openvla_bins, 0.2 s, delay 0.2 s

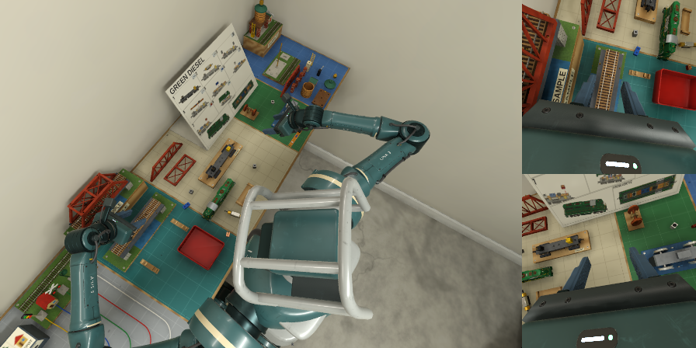R 40 -190 1098, -62 -2 78, 52 -75 40, 70. L -407 141 930, 21 -13 97, 86 49 -12, 46. Base. Camera 1057, 11 -42 -90

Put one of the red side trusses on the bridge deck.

128 128 128 128 128 128 162 128 128 128 128 128 128 106 133 114 128
